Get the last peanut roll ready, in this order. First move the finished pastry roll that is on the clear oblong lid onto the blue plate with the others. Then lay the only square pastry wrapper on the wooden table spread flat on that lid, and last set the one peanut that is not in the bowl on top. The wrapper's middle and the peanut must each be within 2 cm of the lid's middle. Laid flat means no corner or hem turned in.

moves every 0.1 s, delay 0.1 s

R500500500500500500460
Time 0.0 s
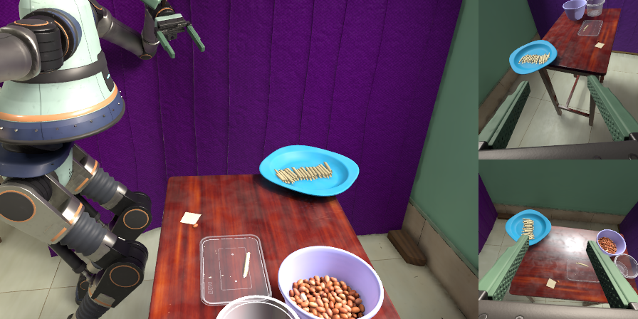C528 R469521420582557507510497401080e392541379 L465567528549545426415509449080e412585622

R502504498500502500460
R504510496501505501460
R508519492502509502460
R512527489503514503460
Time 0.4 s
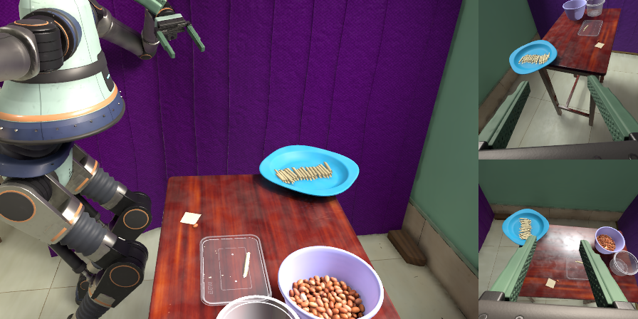C528 R470525418581558502503499400050e388541380 L465567528549545426415509449080e412585622

R514533487504517503468
R514535486504517503500
R514536485504518504500
R514536485504518504500
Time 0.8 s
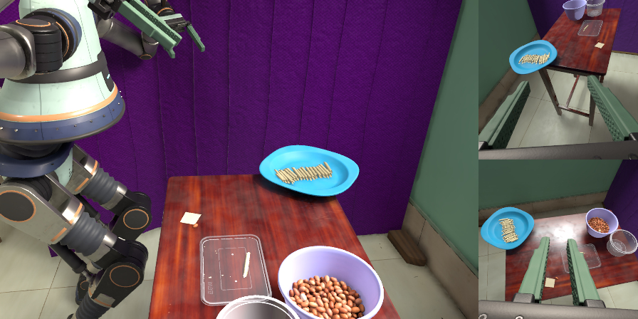C528 R477540412576563484477504403018e385539380 L465567528549545426415509449080e412585622

R515537486504518504500
R514536486504518503500
R514536486504518503500
R513536486504518504500
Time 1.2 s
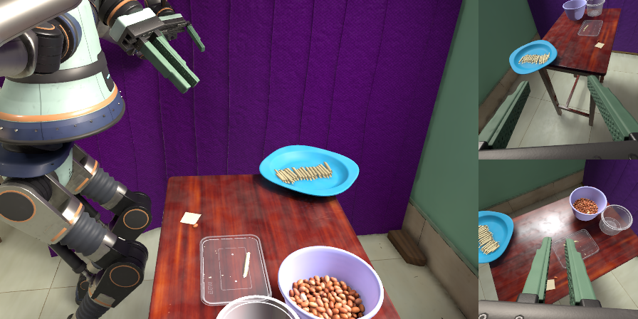C528 R483556406567568469451508413018e392538380 L465567528549545426415509449080e412585622

R513537486504519504500
R513536486504519504500
R513536486504518503500
R513536487504518503500
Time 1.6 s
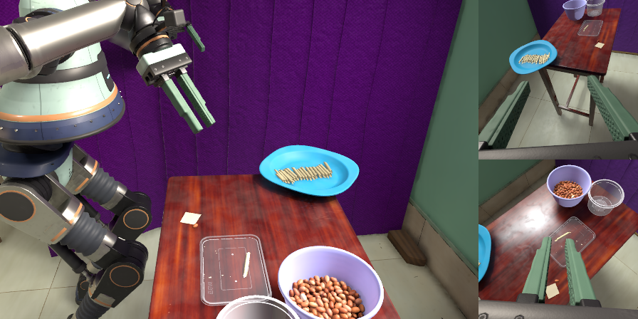C528 R488570401554573458431509428018e402540379 L465567528549545426415509449080e412585622

R513536487504518504500
R513536488504518504500
R513536488504518504500
R513536488504518503500
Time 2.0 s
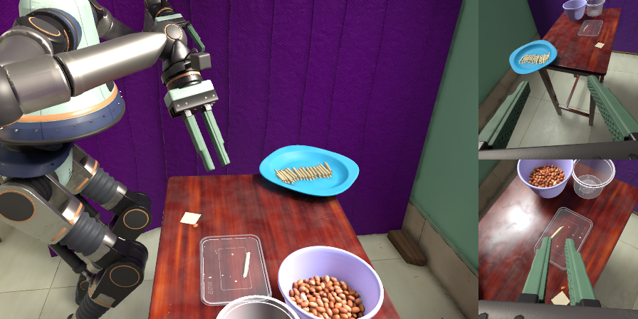C528 R495589394534579450412508453018e417551382 L465567528549545426415509449080e412585622

R513536488504518503500
R512535488504518503500e522516510
R513535489504517503500e523515512
R513535489504517503500
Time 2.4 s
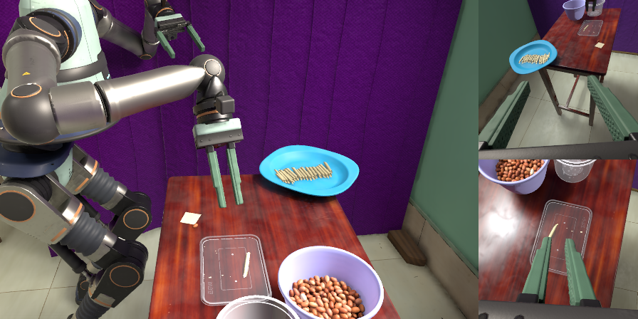C528 R500604389516584448402506479018e428558387 L465567528549545426415509449080e412585622

R513536489504518504500
R513533489504517503500
R511528491503514502500
R508520494502510502500
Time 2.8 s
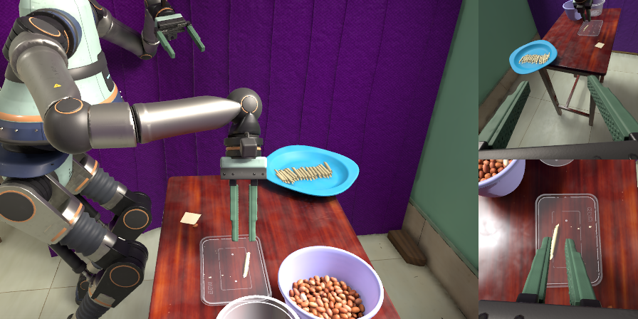C528 R505618385500587450400501502018e436565393 L466567528549545426415509449080e412585622

R505512496501506501500
hold
hold
hold
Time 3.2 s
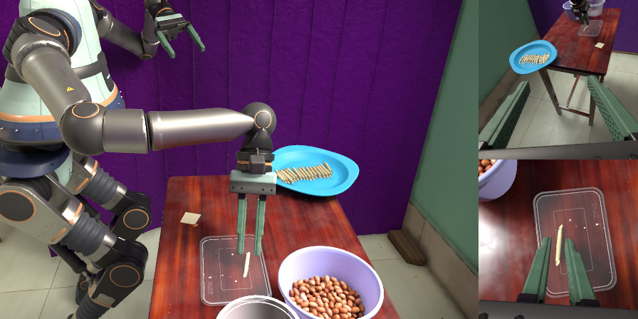C528 R507622383495587452401500510018e440567397 L465567528549545426415509449080e412585622

R500501500
R500503499
R499505498
R499505498500499500500
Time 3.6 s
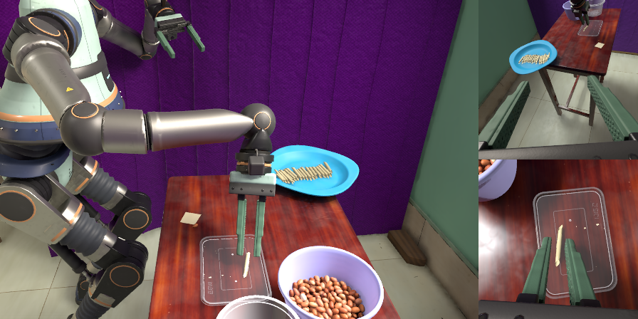C528 R506623383495587452400500510018e440568396 L465567528549545426415509449080e412585622

R499505497
R499505497
R499505498500499500500
R499505499
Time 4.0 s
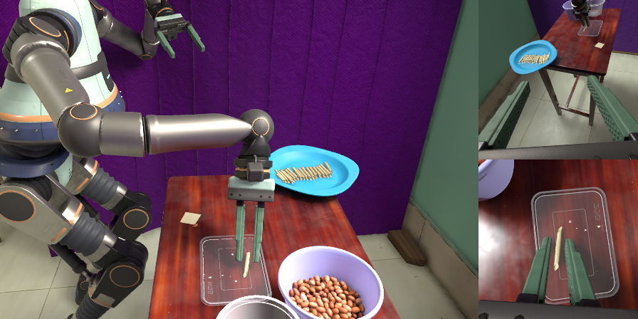C528 R506625382496587452400500509018e439568396 L465567528549545426415509449080e412585622

R499505499
R500506499
R500506500
R500506501
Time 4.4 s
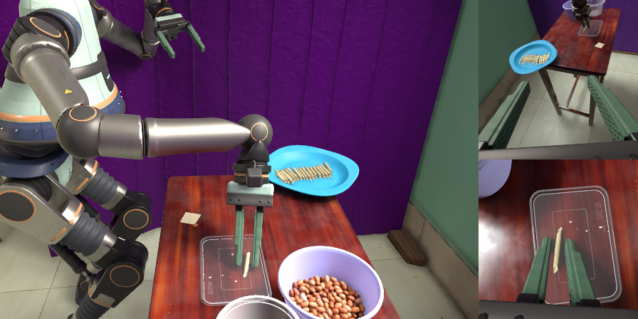C528 R506628382496587451400500508018e439569396 L465567528549545426415509449080e412585622

R500500500
hold
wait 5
R500500500500500500490
hold
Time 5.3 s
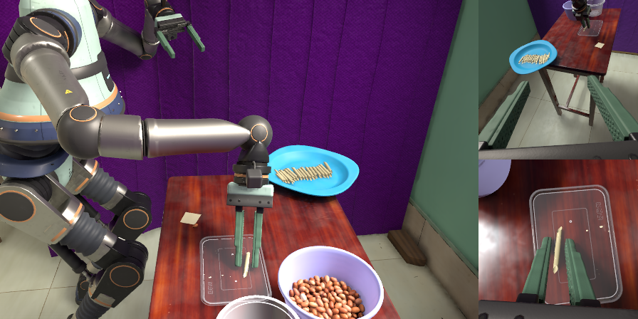C528 R506628382496587452400500508018e439569396 L465567528549545426415509449080e412585622

hold
hold
R500499500500500500497
R500495500
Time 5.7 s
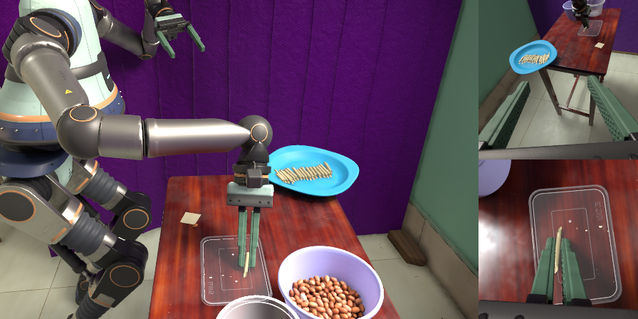C528 R506628382496587452400500508006e439569396 L465567528549545426415509449080e412585622

R500490500500500500503
R500483500
R500478500
R500479500
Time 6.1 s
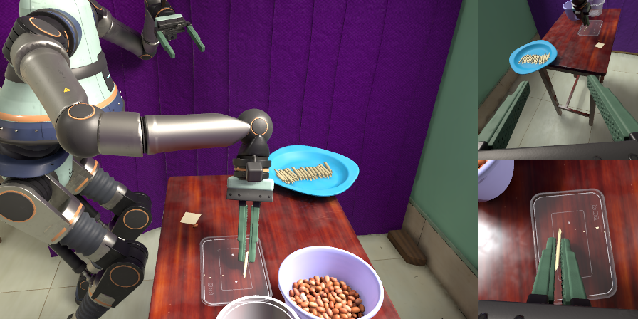C528 R506622382496587452400500508006e439566395 L465567528549545426415509449080e412585622

R500485500
R500492500
hold
hold
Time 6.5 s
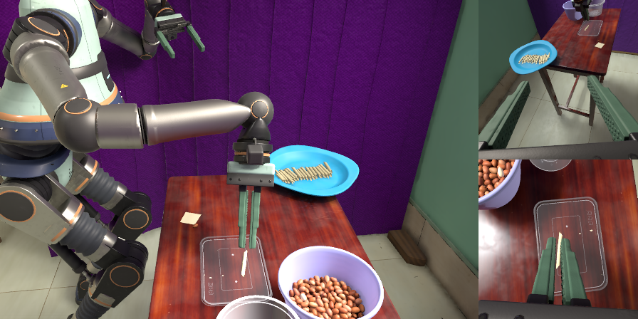C528 R506616382496587452400500508006e439565395 L465567528549545426415509449080e412585622

hold
R499506501500500500512
R498511501
R498513502
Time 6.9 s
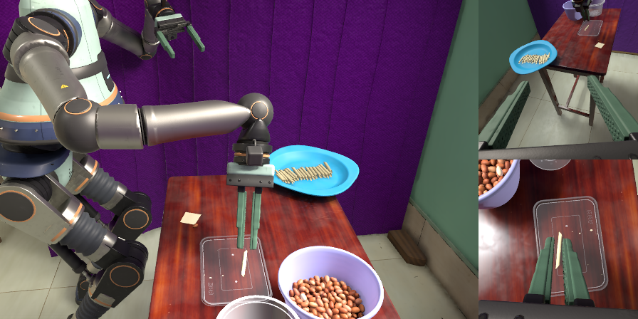C528 R505618382496587452400500508015e439565395 L465567528549545426415509449080e412585622

R498512502
R497512502
R498511501
hold
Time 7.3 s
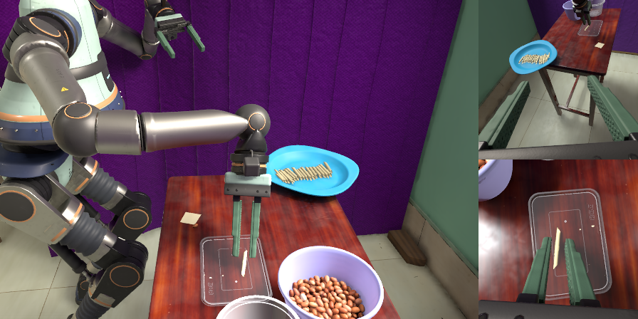C528 R504623383496587452400500508018e438567395 L465567528549545426415509449080e412585622

R499502500
hold
R500500500
hold
R501502500
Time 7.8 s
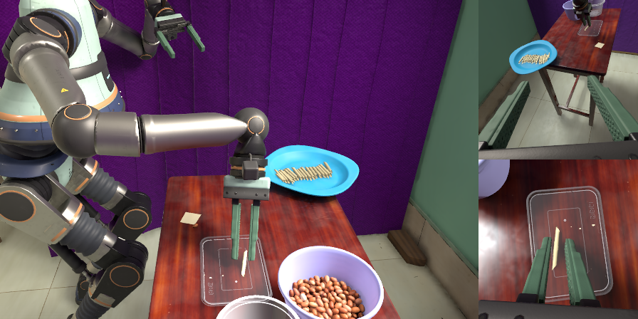C528 R504624383496587452400500508018e437568395 L465567528549545426415509449080e412585622

R501504499
R500506499
R500506499
R500505499
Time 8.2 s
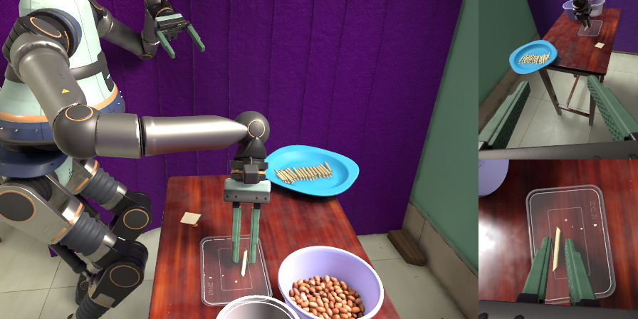C528 R504626382496587452400500508018e438568395 L465567528549545426415509449080e412585622

R500504500
R500504500
R500505500
R500500500
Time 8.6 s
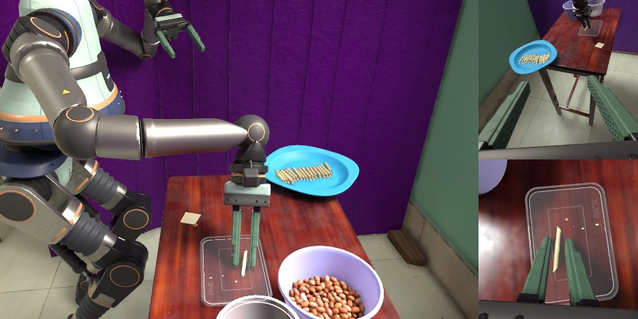C528 R504628382496587451400500508018e438569395 L465567528549545426415509449080e412585622

hold
hold
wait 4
R500500500500500500490
hold
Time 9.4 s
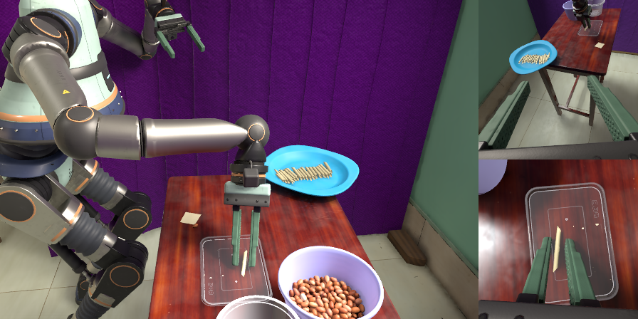C528 R504628382496587452400500508018e438569395 L465567528549545426415509449080e412585622

hold
hold
hold
hold
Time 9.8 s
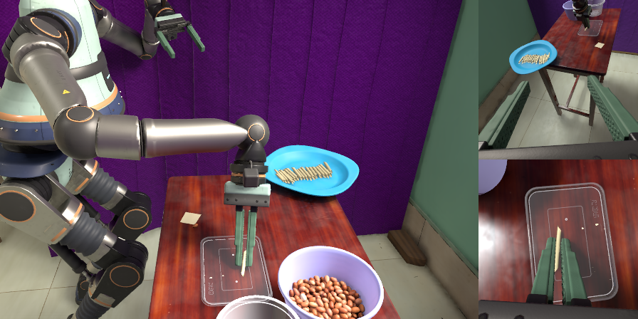C528 R504628382496587452400500508007e438569395 L465567528549545426415509449080e412585622

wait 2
R500498500
R500495500
R500492500
R500489500
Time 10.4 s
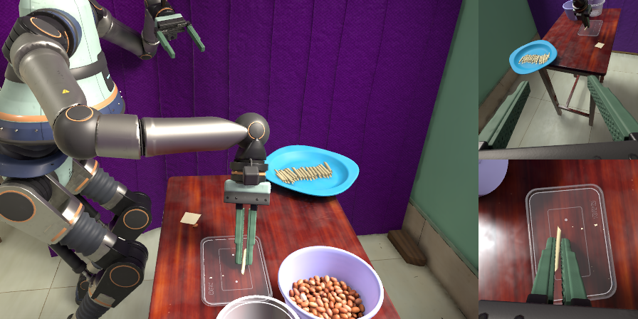C528 R504626382496587452400500508007e438568395 L465567528549545426415509449080e412585622

R500486500
R500485500
R500487499
R500491499
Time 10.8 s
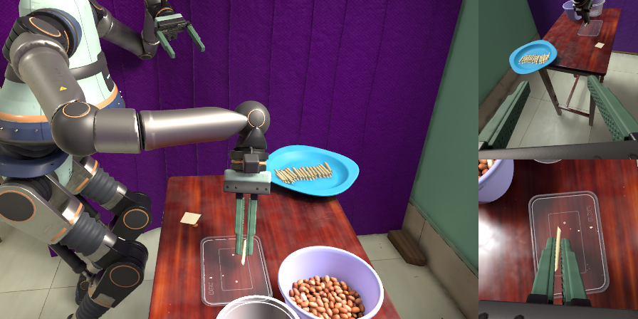C528 R504620382496587452400500508007e437567394 L465567528549545426415509449080e412585622

R500495500
hold
hold
hold
R503499504500496500500
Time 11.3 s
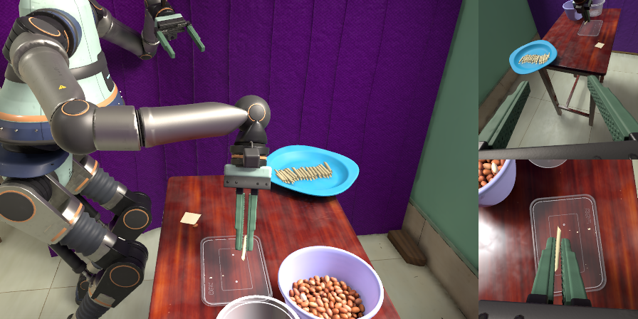C528 R504618382496587452400500508007e438566394 L465567528549545426415509449080e412585622

R507497509500492500500
R511494513499488499500
R513494517499485499500
R515494519500483499500
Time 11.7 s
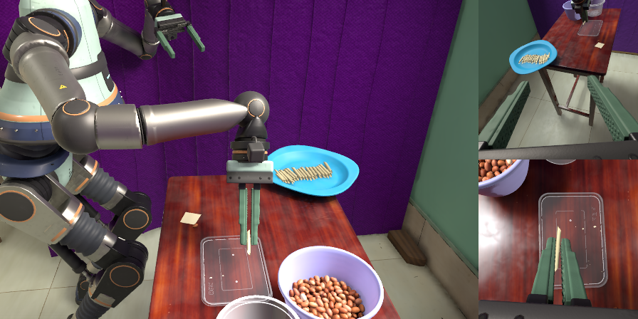C528 R508617387503587451400501494007e438566395 L465567528549545426415509449080e412585622

R516494520500482499500
R516495520499483499500
R516496521499483499500
R516497521499482499500
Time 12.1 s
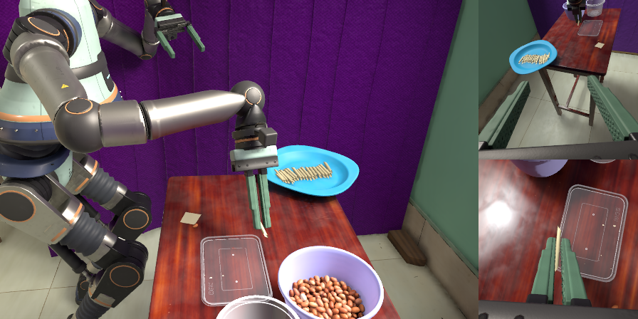C528 R515614395517587453405502469007e439566396 L465567528549545426415509449080e412585622

R516497522500482499500
R516498522500482499500
R517499522499482499500
R516500522499482498500
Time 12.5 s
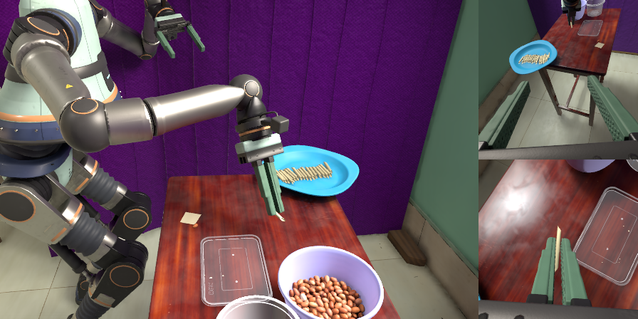C528 R521613404529586458415502447007e440566396 L465567528549545426415509449080e412585622

R516500522500482498500
R516500522500482499500
R516499522499483499500
R516499523499483499500
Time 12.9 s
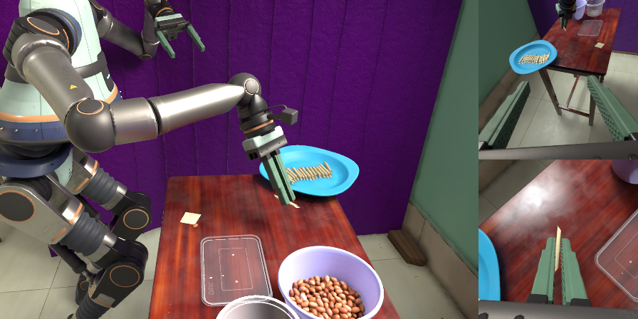C528 R529613415542585468436503424007e443567399 L465567528549545426415509449080e412585622

R515500522500482499500
R515500523500482499500
R515500523500482499500
R515499523499482498500
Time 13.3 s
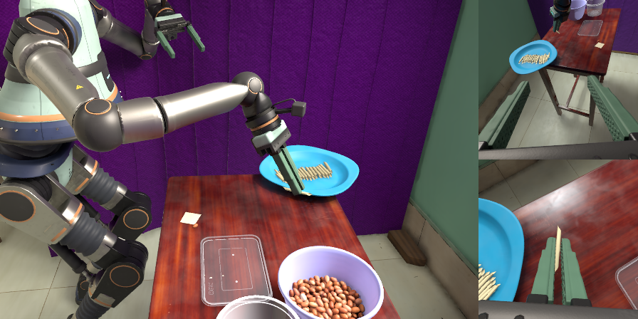C528 R536613425550584479458503409007e445567401 L465567528549545426415509449080e412585622

R515499523499482498500
R515500523500482499500
R515501523500482499500
R514502522499482499500
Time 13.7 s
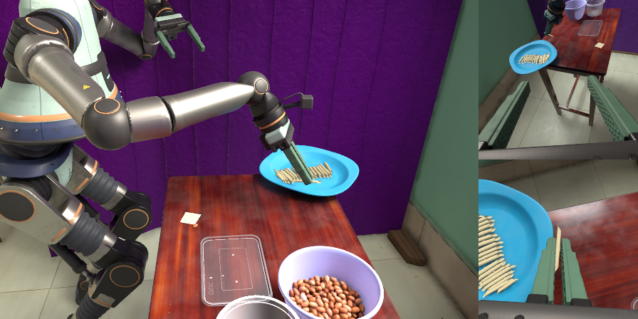C528 R542613435555583493484502401007e448568404 L465567528549545426415509449080e412585622

R513504522499482499500
R513506522500483498500
R512508521500483498500
R511510519499483499500
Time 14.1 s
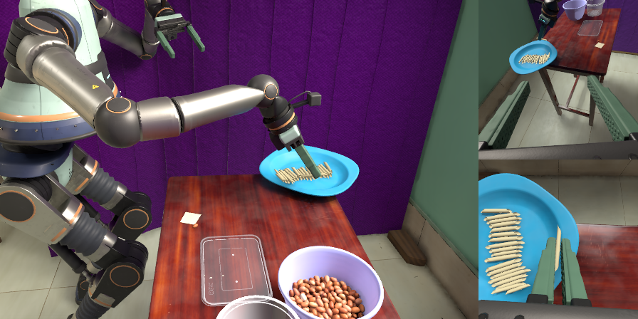C528 R547615444556583505508501400007e450569407 L465567528549545426415509449080e412585622

R511510518499484499500
R508509514500487499500
R505507509500491499500
R503504505
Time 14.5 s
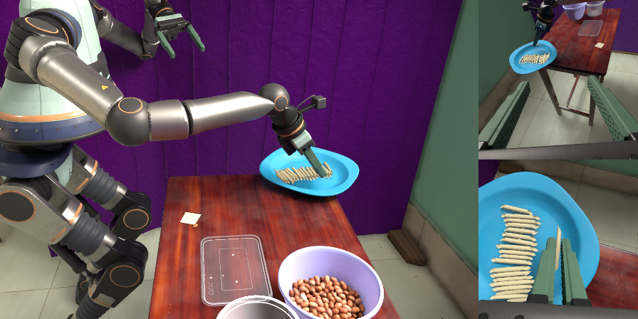C528 R552619451554582518530500405007e453571412 L466567528549545426415509449080e412585622

R501501502500499500500
hold
hold
R500507501
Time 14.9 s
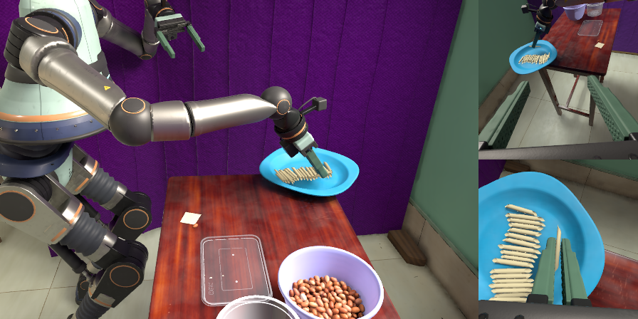C528 R552620452554582520534500406007e454571413 L465567528549545426415509449080e412585622

R500513502
R500513502
R500509501
R500507500
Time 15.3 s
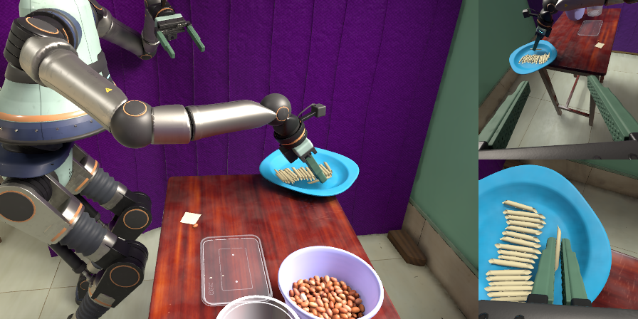C528 R552625453554582520534500406007e454573414 L465567528549545426415509449080e412585622

R500505500500500500508
hold
R500501500
hold
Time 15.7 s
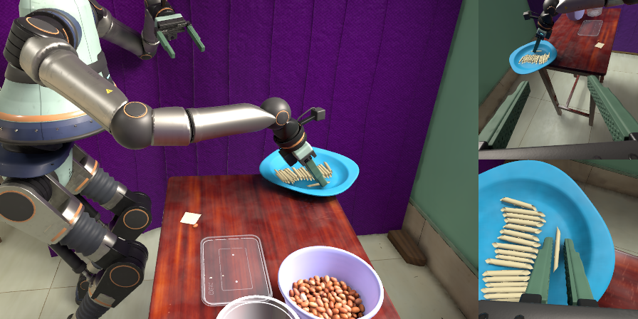C528 R552626453554582520534500406015e454573415 L465567528549545426415509449080e412585622

hold
hold
R498488500
R495477498500499500529
R489474495499498501500
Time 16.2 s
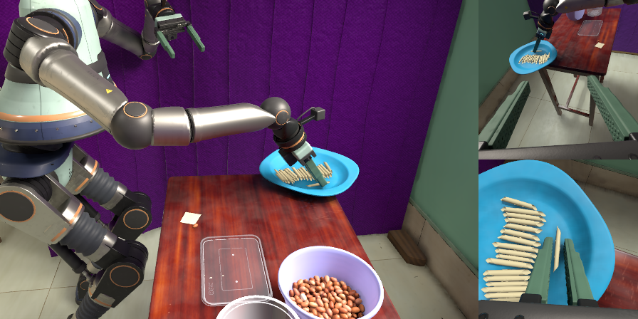C528 R552623453554582520534500406015e453572413 L466567528549545426415509449080e412585622

R481479492498496502500
R470487488495491504500
R460496484493486507500
R455501482492484508500
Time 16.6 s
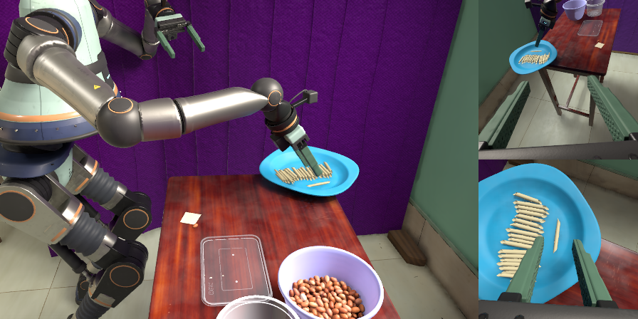C528 R542616449548585520543497410044e448568403 L465567528549545426415509449080e412585622

R453502481492484508500
R452502481492484508500
R452502480492484508500
R453502480492484508500
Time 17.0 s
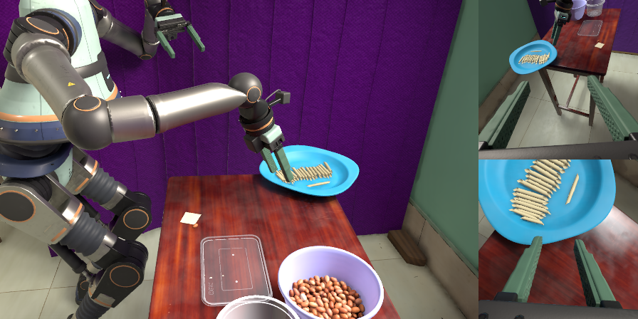C528 R524616441536591519561493421044e440564396 L465567528549545426415509449080e412585622

R453502480492484509500
R453502480492484509500
R453502480492484508500
R453504480492484508500
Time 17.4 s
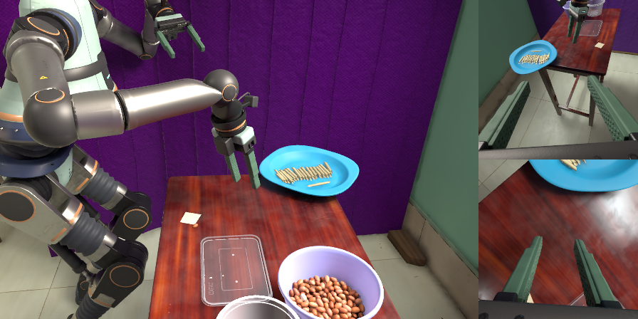C528 R501616431519597514581492441044e427557386 L465567528549545426415509449080e412585622

R455507480492484508500
R459512481493484508500
R464517484493485508500
R473518488494489506500
